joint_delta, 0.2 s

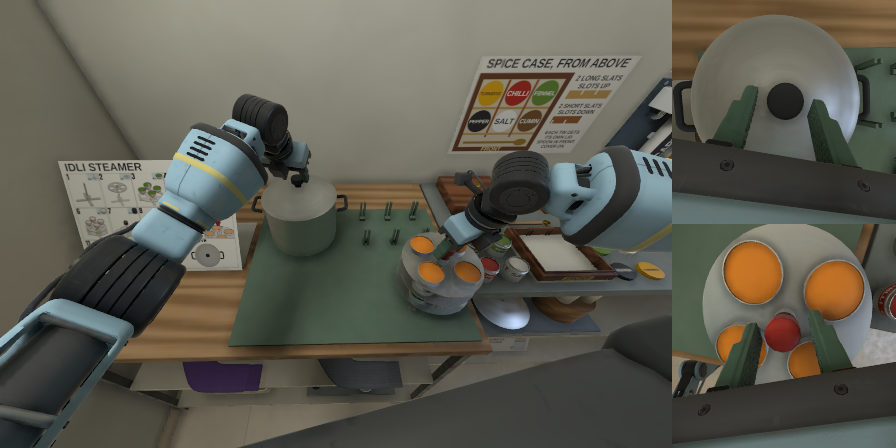R joints 108 72 -91 124 79 -77 40, 436 -325 166, 22 6 -97, 23 -97 0, 44. L joints 93 -5 -45 52 37 -83 15, 696 -24 227, 45 -22 -87, -43 -90 0, 47. Torso joints 454. Base. Head -12 45. Camera 164 -17 572, 69 -15 -71, -21 -98 0

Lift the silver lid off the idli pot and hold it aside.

R471559503566403594534501 L493493497481494521495500 B500500500
